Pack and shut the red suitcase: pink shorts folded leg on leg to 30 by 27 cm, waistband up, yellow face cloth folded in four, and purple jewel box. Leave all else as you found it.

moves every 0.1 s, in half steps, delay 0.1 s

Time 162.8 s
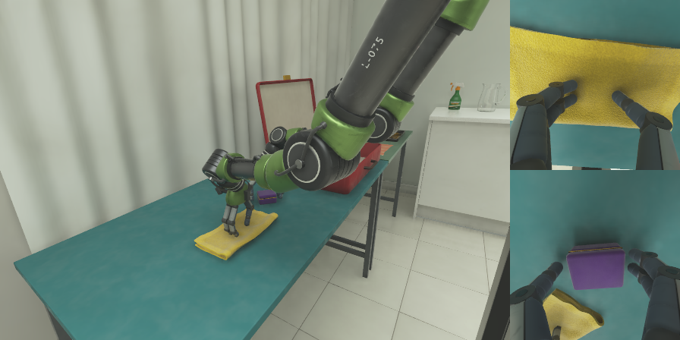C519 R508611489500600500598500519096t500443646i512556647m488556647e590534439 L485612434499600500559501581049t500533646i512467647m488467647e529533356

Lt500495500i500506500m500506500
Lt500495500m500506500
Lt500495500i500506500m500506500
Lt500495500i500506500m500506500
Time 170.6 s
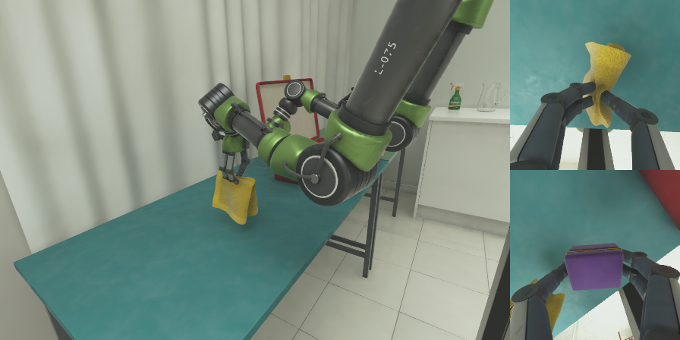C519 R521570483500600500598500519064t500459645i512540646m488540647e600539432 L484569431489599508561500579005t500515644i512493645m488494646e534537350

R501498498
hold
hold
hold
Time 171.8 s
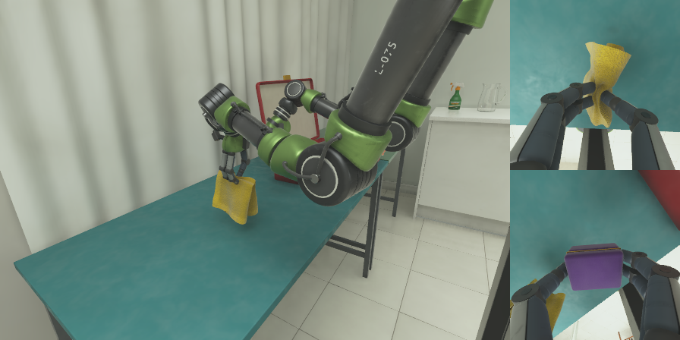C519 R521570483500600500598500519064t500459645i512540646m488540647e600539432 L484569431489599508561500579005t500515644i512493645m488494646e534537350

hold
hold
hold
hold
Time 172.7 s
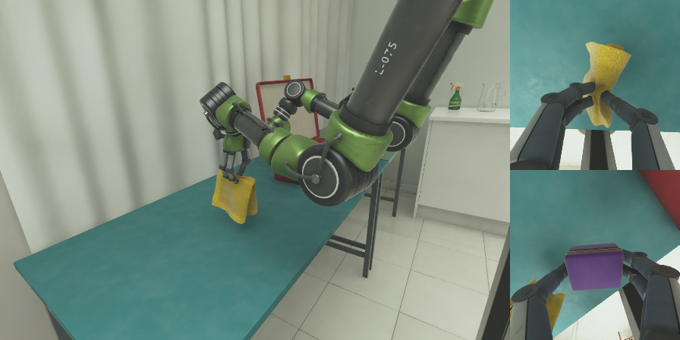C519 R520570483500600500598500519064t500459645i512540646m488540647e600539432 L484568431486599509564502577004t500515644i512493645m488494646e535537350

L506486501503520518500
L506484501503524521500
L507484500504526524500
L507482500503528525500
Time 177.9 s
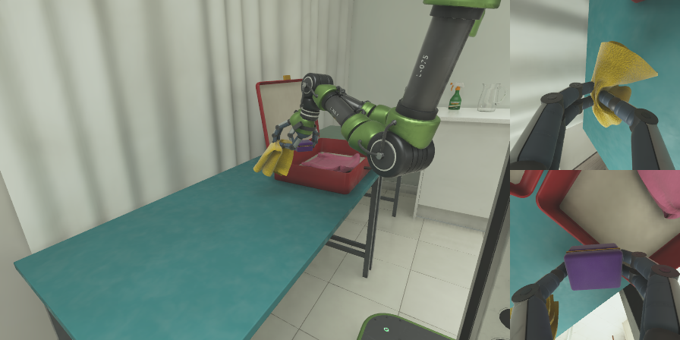C519 R553570531501600500598500519064t500458645i512540647m488539646e632539479 L522554484434558548547582466003t500513643i512493646m488494646e582541390

B502430499
B501431499
B501433499
B501437499
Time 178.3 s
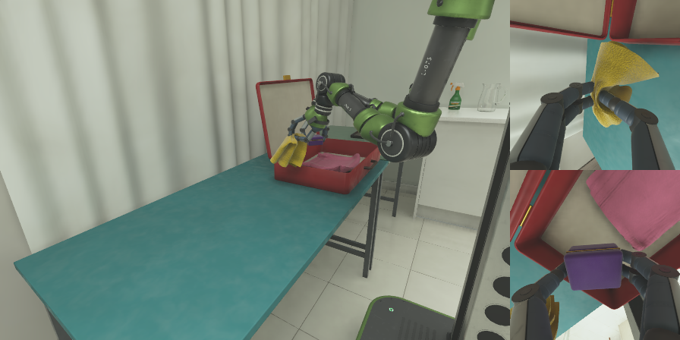C519 R570570555500600500598500519064t500458645i512540647m488539646e649539503 L539554509434558548547582466003t500513643i512493646m488494646e598541414

B502441499
B502446499
B501451499
B501458499
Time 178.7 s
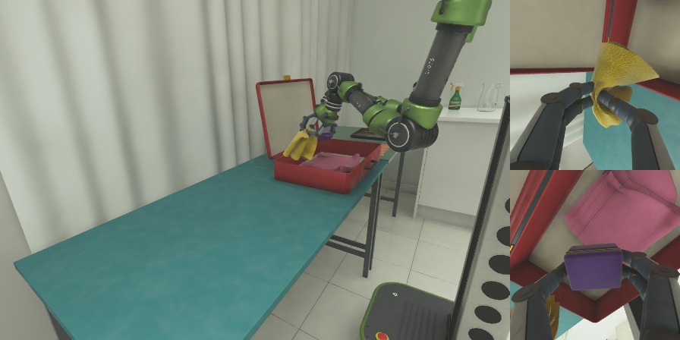C519 R586570578500600500598500518064t500458645i512540647m488539646e666539528 L555554532434558548546582466003t500513643i512493646m488494646e615541439

B501464500
B501472500
B500479500
B500487499
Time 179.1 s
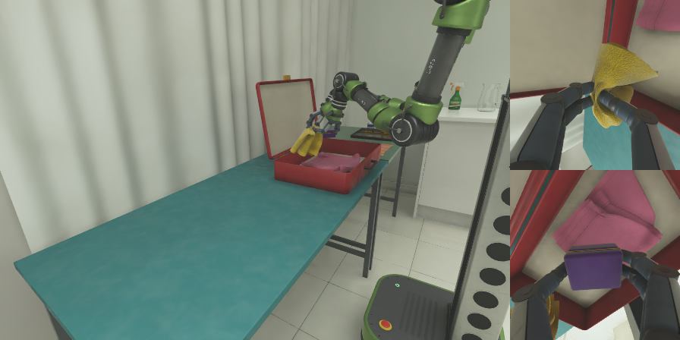C519 R593570589500600500598500518064t500458645i512540647m488539646e672539536 L562554543434558548546582466003t500513643i512493646m488494646e621541447

hold
hold
hold
hold
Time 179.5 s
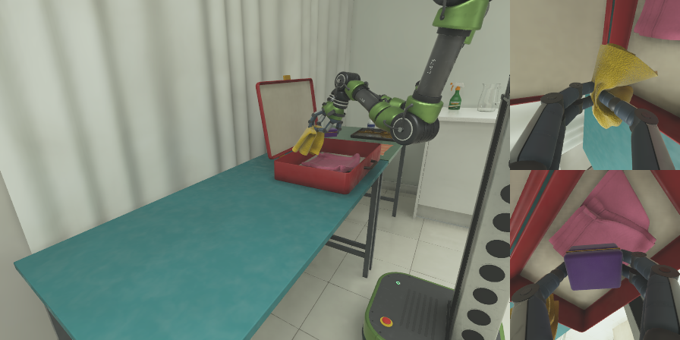C519 R595570592500600500598500518064t500458645i512540647m488539646e674539539 L564554545434558549546582466003t500513643i512493646m488494646e623541450

hold
hold
hold
hold
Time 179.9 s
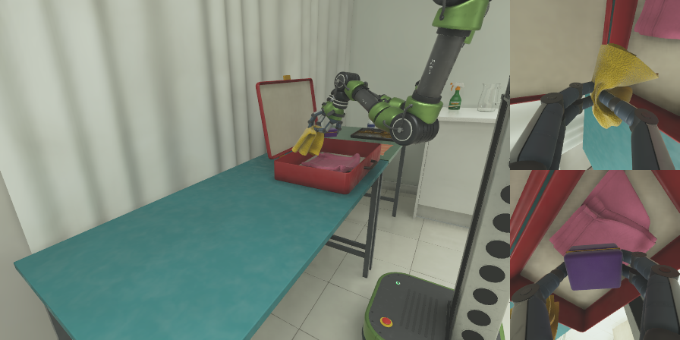C519 R595570591500600500598500518064t500458645i512540647m488539646e674539539 L564554545434558549546582466003t500513643i512493646m488494646e622541450

hold
hold
hold
hold
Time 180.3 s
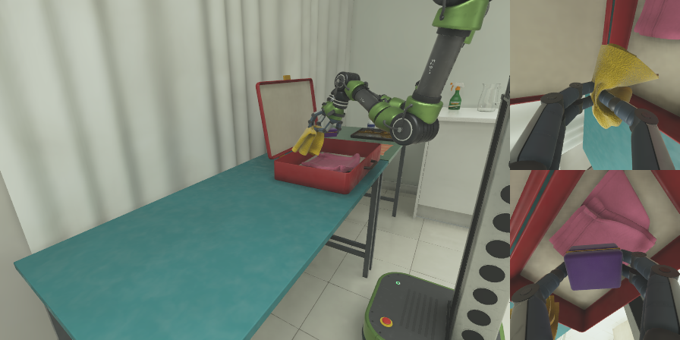C519 R595570591500600500598500518064t500458645i512540647m488539646e674539539 L564554545434558549546582466003t500513643i512493646m488494646e622541450

hold
hold
hold
hold
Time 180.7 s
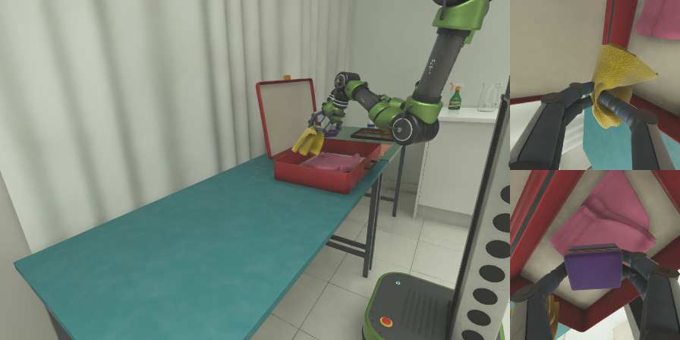C519 R595570592500600500598500518064t500458645i512540647m488539646e674539539 L564554545434558549546582466003t500513643i512493646m488494646e622541450

hold
hold
hold
hold
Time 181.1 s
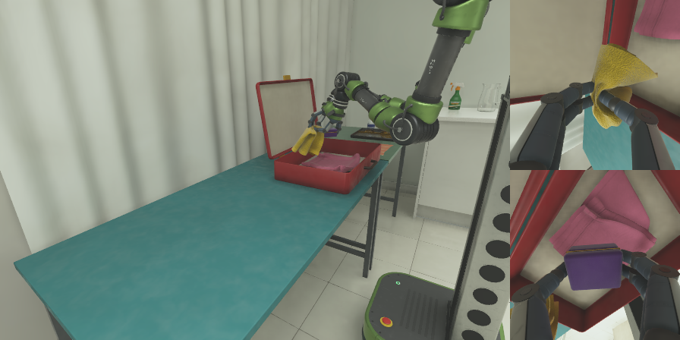C519 R595570591500600500598500518064t500458645i512540647m488539646e674539539 L564554545434558549546582466003t500513643i512493646m488494646e622541450

hold
hold
hold
L495504504
L491512511
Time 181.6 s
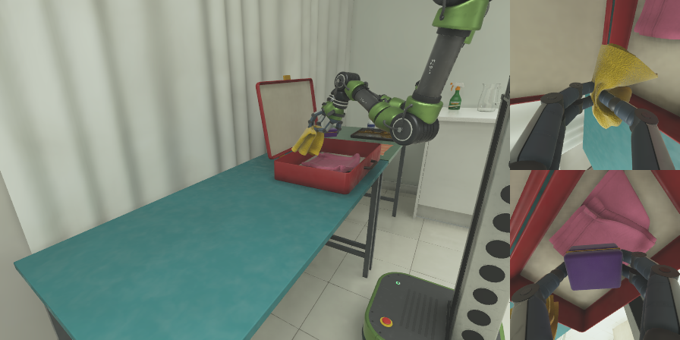C519 R595570591500600500598500518064t500458645i512540647m488539646e674539539 L564554545434558549546582466003t500513643i512493646m488494646e622541450

L483522520
L480530525
L475536529499498502500
L473542532
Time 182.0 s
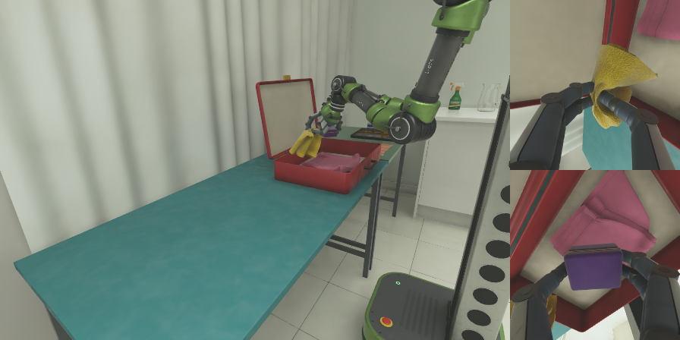C519 R595570591500600500598500518064t500458645i512540647m488539646e674539539 L561559549434558548546582466003t500513643i512493646m488494646e621541453

L472548534
L471554536502500501500
L470558533
L471562531
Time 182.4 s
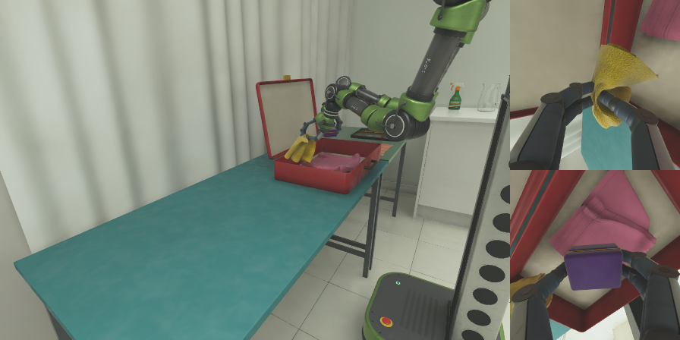C519 R595570592500600500598500518064t500458645i512540647m488539646e674539539 L556567555433557548546582466003t500513643i512493646m488494646e619540456

L470556529
L470550529
L468540529
L466532528
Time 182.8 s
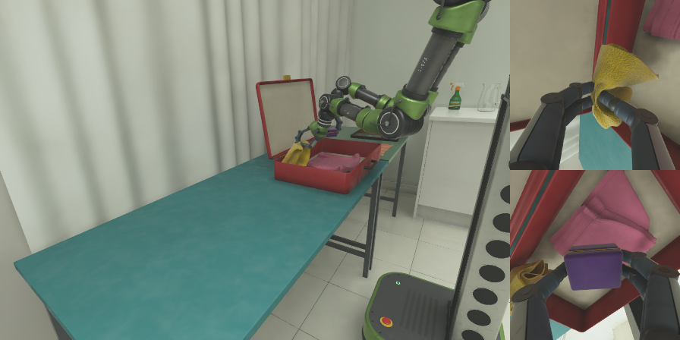C519 R595570591500600500598500518064t500458645i512540647m488539646e674539539 L551576560433557548546582467003t500513643i512493646m488494646e617538460

L466522524
L472514518
L482506510
hold
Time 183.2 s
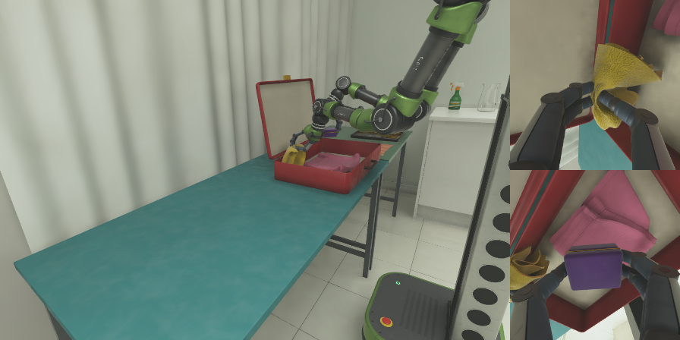C519 R595570592500600500598500518064t500458645i512540647m488539646e674539539 L546580564433557548546582467003t500513643i512492646m488494646e613535465

hold
L501498498
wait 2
L505502492
L510504485
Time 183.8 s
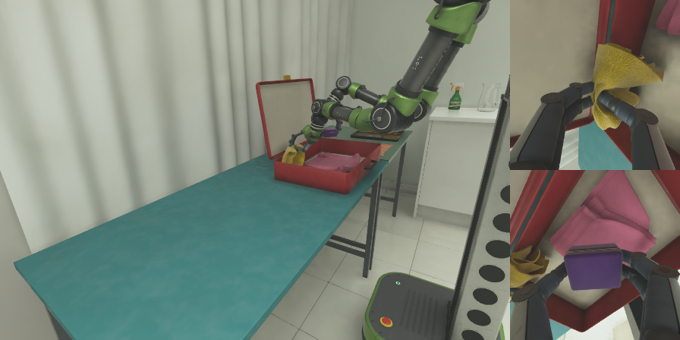C519 R595570591500600500598500518064t500458645i512540647m488539646e674539539 L545580565433557548546582467003t500513643i512492646m488494646e613535466

L515508476498500499500
L518510471
L520514468
L521516466498500499500
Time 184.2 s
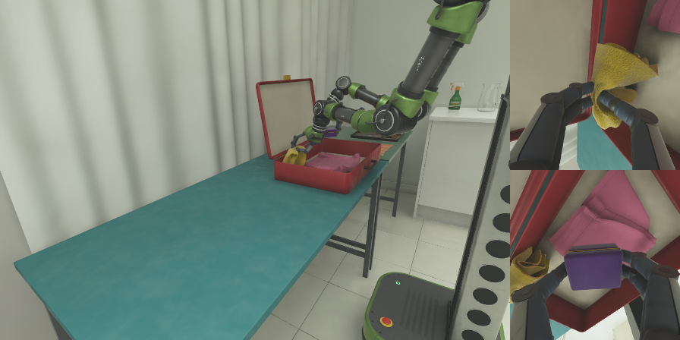C519 R595570592500600500598500518064t500458645i512540647m488539646e674539539 L547582561434558548547582466003t500513643i512493646m488494646e614536464

L523518467
L526518466498500499500
L530520467497500498500
L531520465496500495500
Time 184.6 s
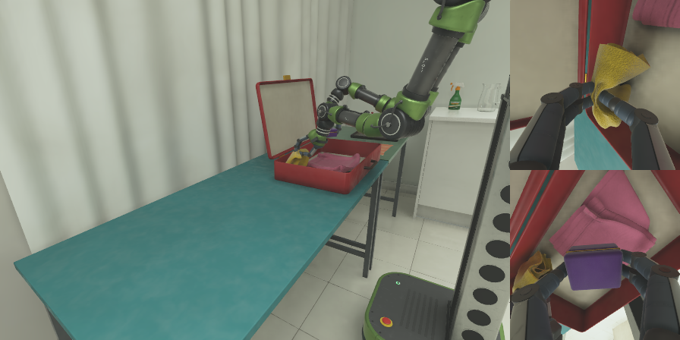C519 R595570591500600500598500518064t500458645i512540647m488539646e674539539 L551585556434559547548581466003t500513643i512493646m488494646e617538459

L534522465496500495500
L534524465496500495500
L534526465494500494500
L534528465494500494500
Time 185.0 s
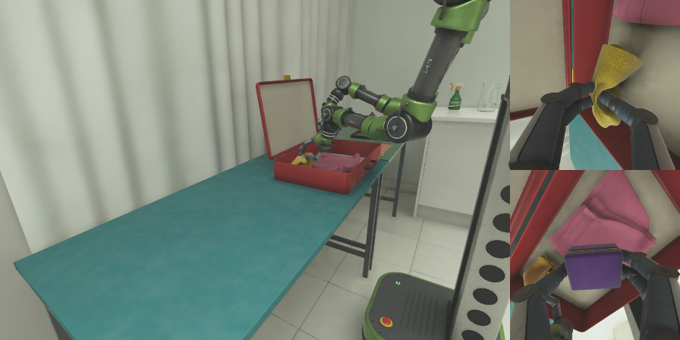C519 R595570591500600500598500518064t500458645i512540647m488539646e674539539 L556589551436562545550579464003t500513643i512493646m488494646e620540454

L533528466494500491500
L532530468494500491500
L531530472494502491500
L533534473494502491500
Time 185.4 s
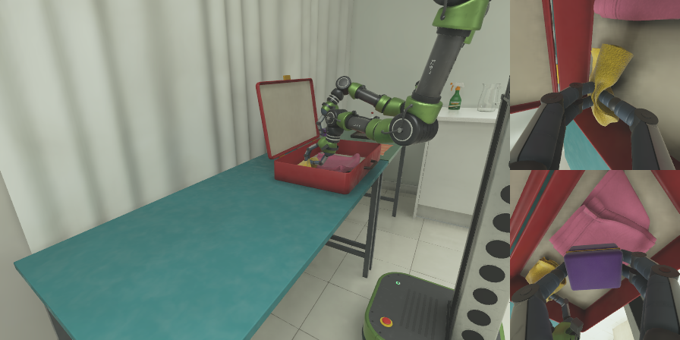C519 R595570591500600500598500518064t500458645i512540647m488539646e674539539 L562595545439567543554575461003t500513643i512493646m488494646e622542449

L531532477494502491500
L530532479492500490500
L527532479492500490500
L526530481492500490500
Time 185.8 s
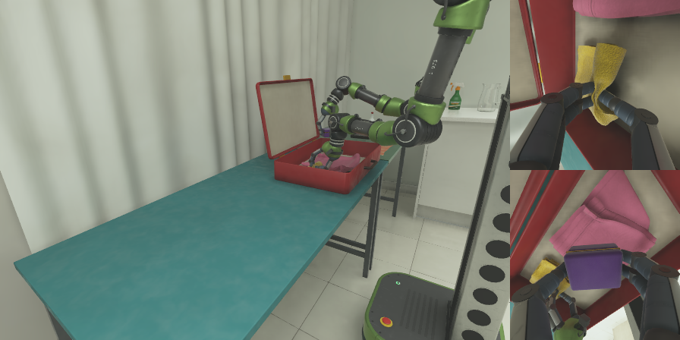C519 R595570591500600500598500518064t500458645i512540647m488539646e674539539 L567600542442571541557571459003t500513643i512493646m488494645e623542447

L523528482494500491500
L519526484495500492500
L518524486495500492500
L515522488495500492500
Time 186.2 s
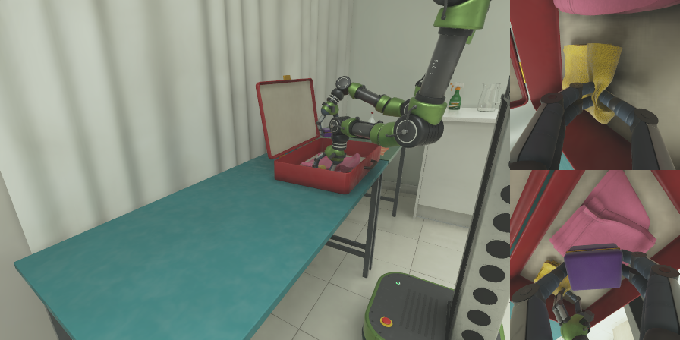C519 R595570591500600500598500518064t500458645i512540647m488539646e674539539 L570605539446575538561566457003t500514643i512493646m488494645e624542447

hold
L506506494
hold
hold
hold
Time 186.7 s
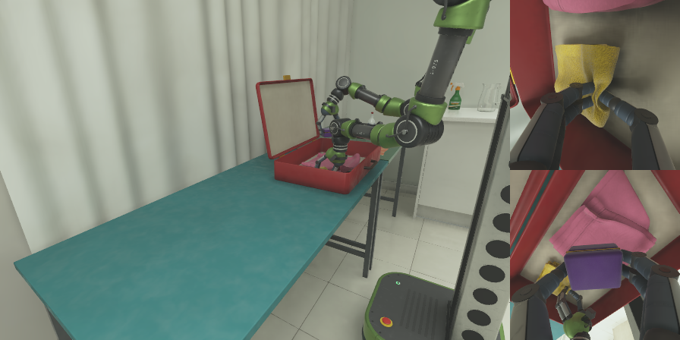C519 R595570591500600500598500518064t500458645i512540647m488539646e674539539 L572607538448577537563564456003t500514643i512493646m488494645e624542446

Lt500472484i500523487
L502498497t500480490i500514492m500514492
L505496496t500497499i500497499m500496499
L506496494498502499500t500510502i500484501m500483501
L506494494t500513502i500483501m500482501
L505494496499502497500t500514502i500485500m500484501
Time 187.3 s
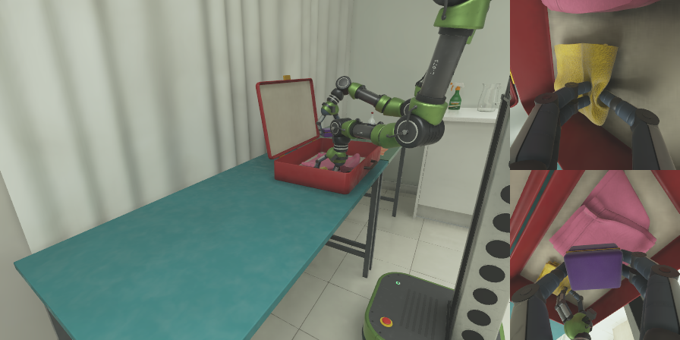C519 R595570591500600500598500518064t500458645i512540647m488539646e674539539 L573607538448577537563564455017t500518644i512484646m488484646e624542446

L502496497t500507501i500493500m500492500
Lt500501500i500498500m500498500
Lm500501500
Lt500493498i500505499m500505499
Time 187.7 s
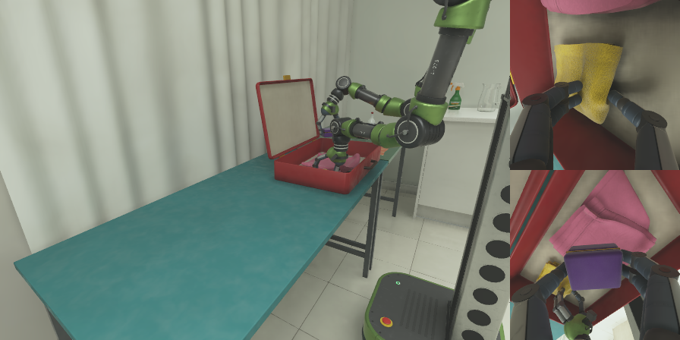C519 R595570591500600500598500518064t500458645i512540647m488539646e674539539 L573607537449578537563563454036t500527646i512474646m488474646e624542446

Lt500499500i500501500m500501500
Lt500496499i500503499m500503499
Lt500493498i500506499m500506499
L502498497t500495499i500504499m500504499
L509492494t500498500i500502500m500502500
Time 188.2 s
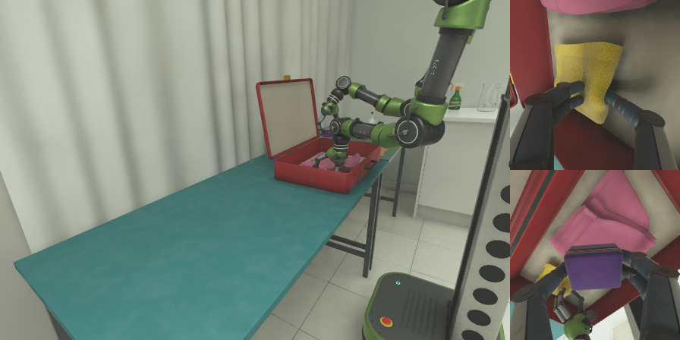C519 R595570591500600500598500518064t500458645i512540647m488539646e674539539 L573607537449578537563563454027t500522644i512478646m488478646e624542446

L516486489
L525476483498498499500t500501501
L530468479t500501501
L527456479t500501501m500499501
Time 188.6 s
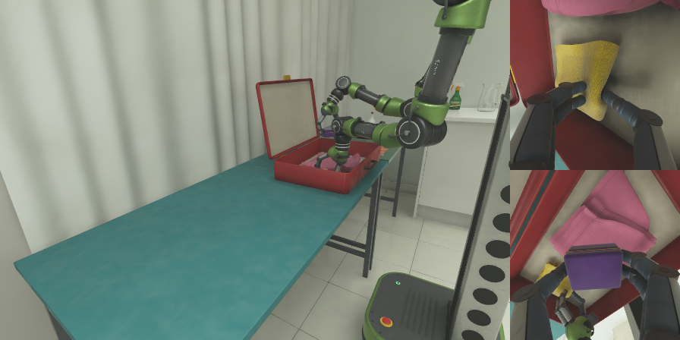C519 R595570592500600500598500518064t500458645i512540647m488539646e674539539 L575605536449578537563563454023t500520644i512480646m488480646e625543444

L521448482501500503500t500506501i500496501m500496501
L511440483504500505500
L506454487i500496501
L503472492
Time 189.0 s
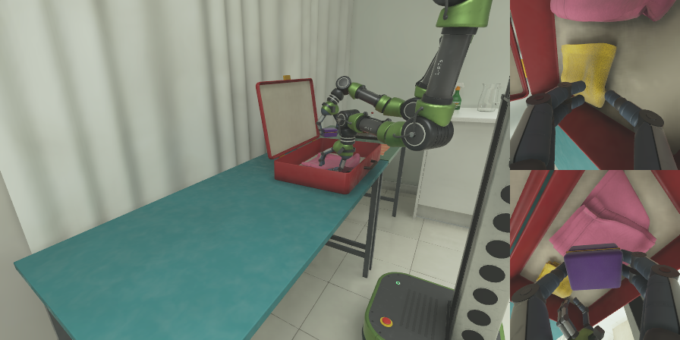C519 R595570591500600500598500518064t500458645i512540647m488539646e674539539 L578596533448577537563564455031t500525645i512477646m488477646e627543439

hold
hold
hold
L501488498502500501500
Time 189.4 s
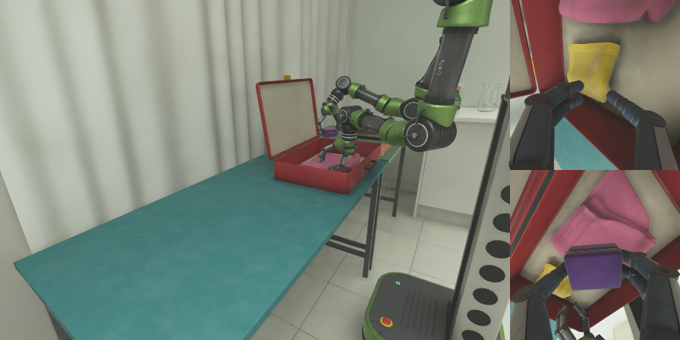C519 R595570591500600500598500518064t500458645i512540647m488539646e674539539 L579594532448577537562564456033t500526646i512476647m488476647e627543439

L500476496502500504500
L500460496
L499450494504500505500
R501498491500498500500 L495442492506500506500
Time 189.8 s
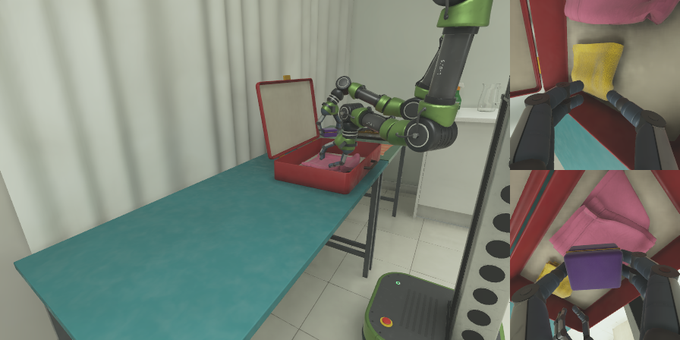C519 R595570591500600500598500518064t500458645i512540647m488539646e674539539 L578590532447575538561566456033t500526646i512476647m488476647e628543438

R501498484500494500500 L492440490506500509500
R501498475500490500500 L490438486506500509500
R500498469500488500500 L486440484506500509500
R501498465500486500500 L480444478509498508500
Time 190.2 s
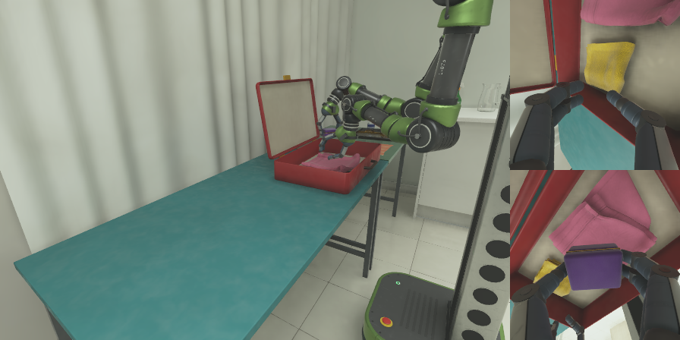C519 R595570589500600500598500521064t500458645i512540647m488539646e674539539 L577580531444572541559570458033t500526646i512476647m488476647e628544436

R499498460500486500500 L474448474510494506500
R500498455500484500500 L462452462514490504500
R497500451500484500500 L452454452515490502500
R498500447500484500500 L440458441516488501500
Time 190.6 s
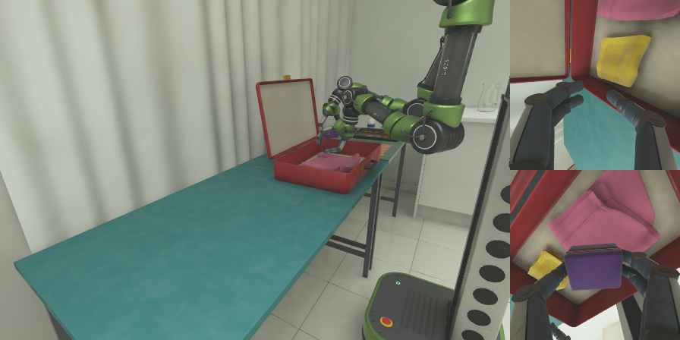C519 R595570583500600500596500530064t500458645i512540647m488539646e675540536 L572572527440568543558574465033t500526646i512476647m488476647e629544433

R497500444499482502500 L434462435516488501500
R496500439499482502500 L432470434516488501500
R495500436500480500500 L433476437516490501500
R493500432500480500500 L435482441516490501500
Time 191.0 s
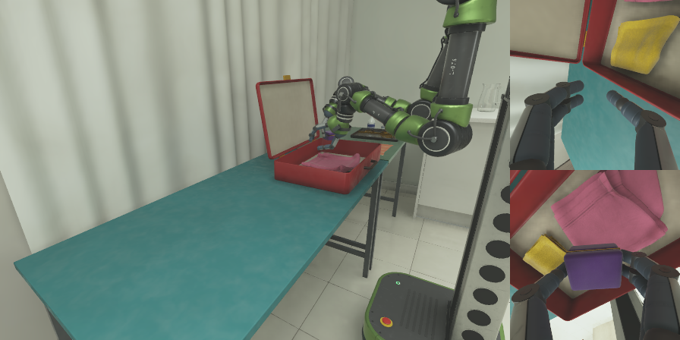C519 R594571574500600500592500539064t500458645i512540647m488539646e677541533 L561566517437564545560576475033t500526646i512476647m488476647e632544428

R494500430500480500500 L438484445514490500500
R493504428500480500500 L441488447513490498500
R493504428500478500500 L442490450511490497500
R492504426500478500500 L446492455511490497500
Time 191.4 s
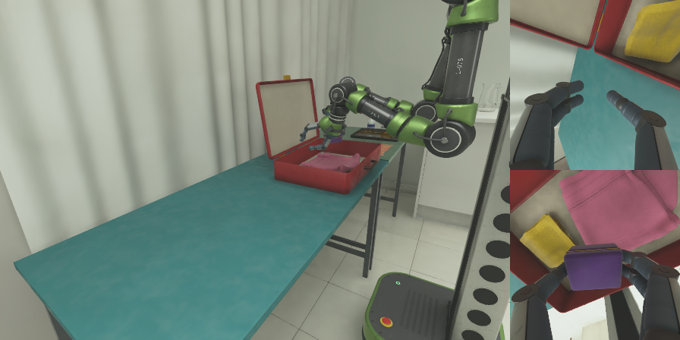C519 R592571562500600500587500549064t500458645i512540647m488539646e679542530 L551563508436560547561577485033t500526646i512476647m488476647e634544427

R493504428499476502500 L448492458511492497500
R493506428497476501500 L452494463510492499500
R495506429497476501500 L457496466508494498500
R496506431500478500500 L465498473507494500500
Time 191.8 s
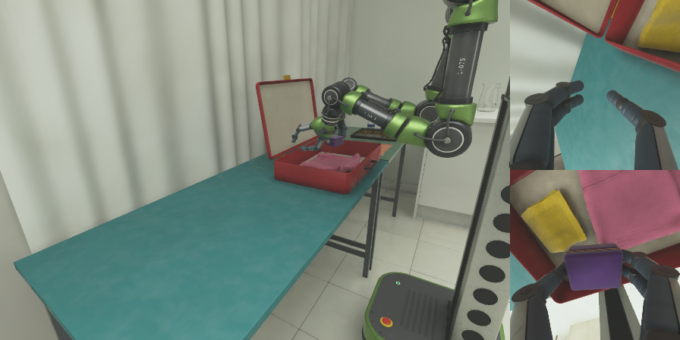C519 R591572550500600500580500561064t500458645i512540647m488539646e680542527 L542562501434558548563577492033t500526646i512476647m488476647e634544428

R496508434500478500500 L472498478506496499500
R499510438500478500500 L483498485
R501514442500478500500
R503524446500480500500 L499498497
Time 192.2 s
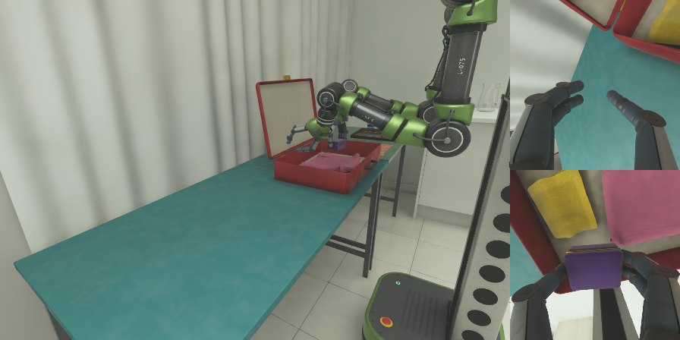C519 R590574540500600500571500570064t500458645i512540647m488539646e681543525 L537562497434557548564577496033t500526646i512476647m488476647e633544429

R504536448500480500500
R506548452499482502500
R505556458499482502500
R505558470499486502500
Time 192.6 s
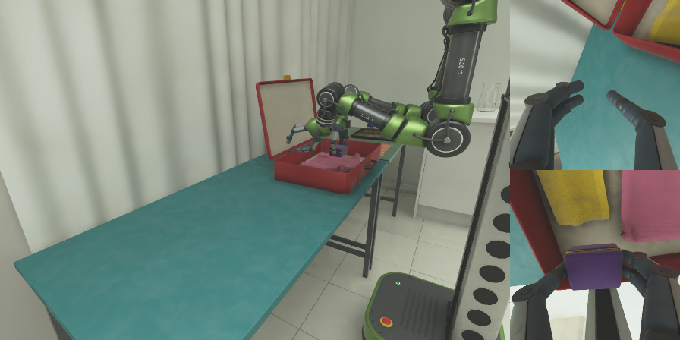C519 R591580531500600500563500578064t500458645i512540647m488539646e683543523 L537562497434557548564577496033t500526646i512476647m488476647e633544429

R504558482498490499500
R504554490
R502552497500498500500
R501550498
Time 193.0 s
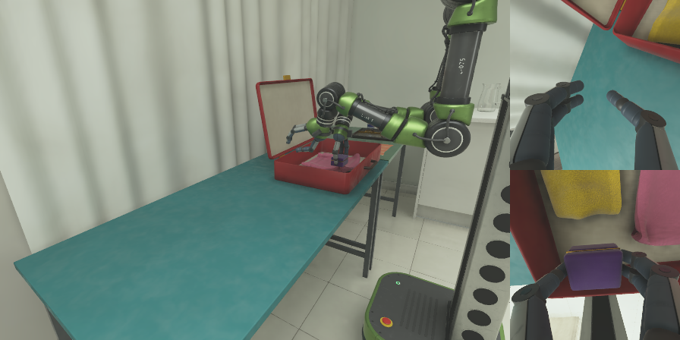C519 R591590528501600500558500581064t500458645i512540647m488539646e684543522 L537562497434557548564577496033t500526646i512476647m488476647e633544429

R503548499
R503544499
R503542499
R503538499
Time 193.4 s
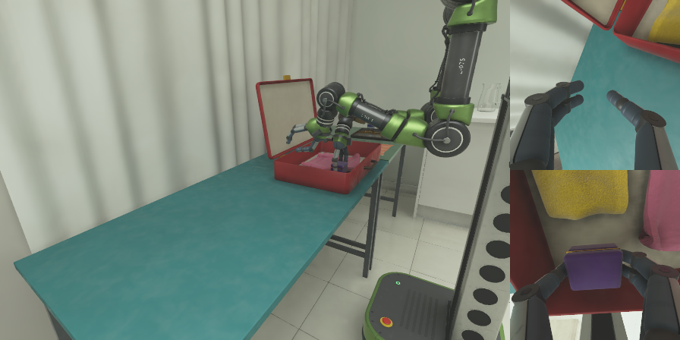C519 R591598528500600500558500581064t500458645i512540647m488539646e685543522 L537562497434557548564577496033t500526646i512476647m488476647e633544429

R503536499
R503530499
R501524498
R501514498
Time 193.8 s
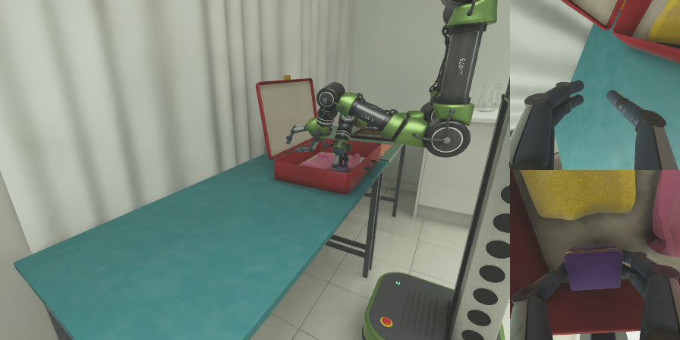C519 R591604528500600500558500581064t500458645i512540647m488539646e685543522 L537562497434557548564577496033t500526646i512476647m488476647e633544429

hold
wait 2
R502500501
R502502501
R502504501
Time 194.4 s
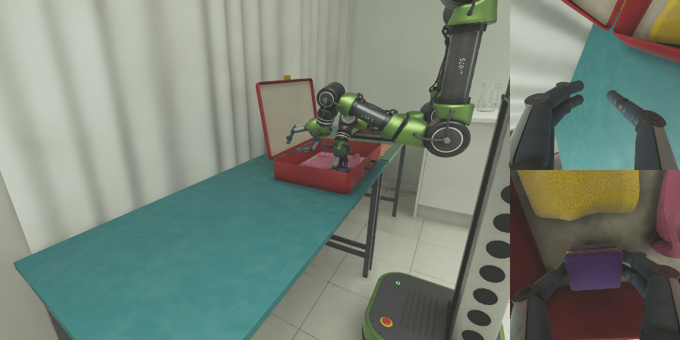C519 R591605528500600500558500581064t500458645i512540647m488539646e685543522 L537562497434557548564577496033t500526646i512476647m488476647e633544429

R501506498
R501508498
R501508498
R503508499
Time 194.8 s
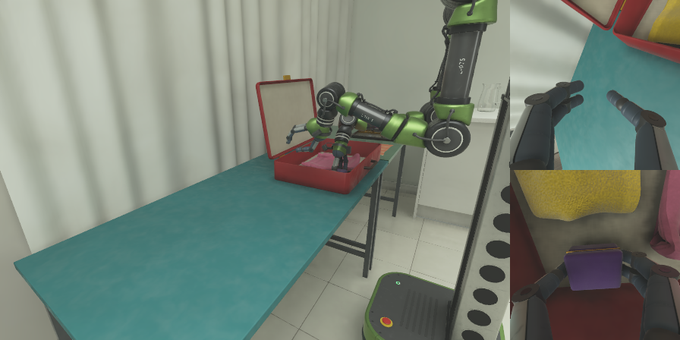C519 R591607528500600500558500581064t500458645i512540647m488539646e685543522 L537562497434557548564577496033t500526646i512476647m488476647e633544429

R503508499
R502508501
R502508501
R500508500
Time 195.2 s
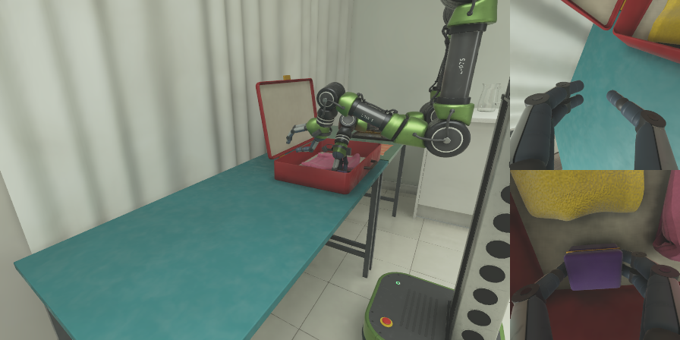C519 R591608528500600500558500581064t500458645i512540647m488539646e685543522 L537562497434557548564577496033t500526646i512476647m488476647e633544429

R501508498
R501508498
R503508499
R503498499
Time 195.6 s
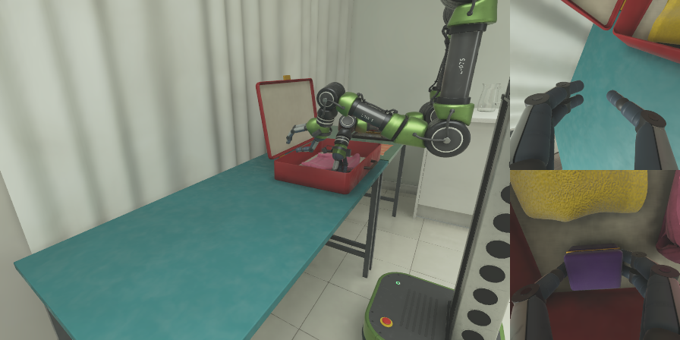C519 R591610528500600500558500581064t500458645i512540646m488539646e685543522 L537562497434557548564577496033t500526646i512476647m488476647e633544429

hold
hold
hold
hold
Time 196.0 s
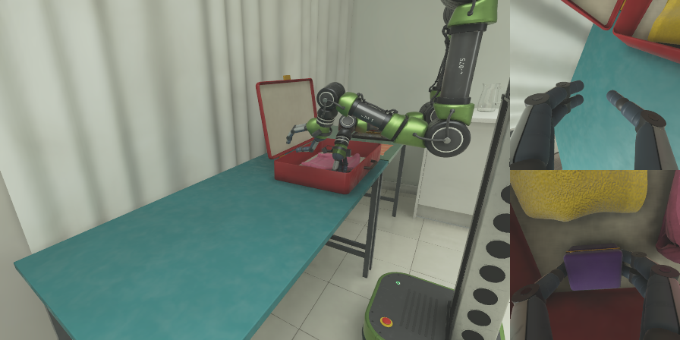C519 R591610528500600500558500581064t500458645i512540646m488539646e685543522 L537562497434557548564577496033t500526646i512476647m488476647e633544429

hold
Ri500490499m500489498
Rt500507500i500495500m500495500
Rt500499500i500501500m500501500
Rt500498500i500502500m500502500
Rt500497500i500503500m500503500
Rt500497500i500504500m500503500
Rt500493500i500507500m500507500
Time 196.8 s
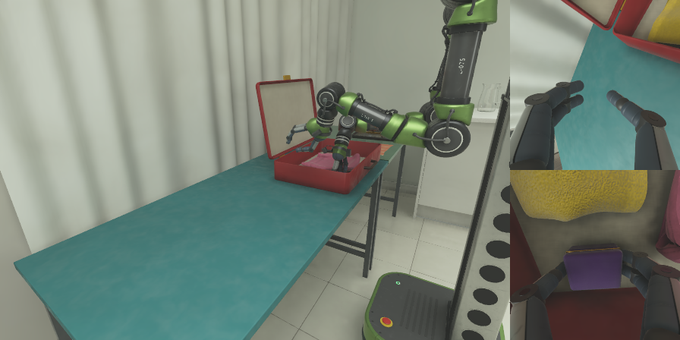C519 R591610528500600500558500581070t500455645i512542647m488542646e685543522 L537562497434557548564577496033t500526646i512476647m488476647e633544429

Rt500495500
Rt500497500m500505500
R500500500500498500500
hold
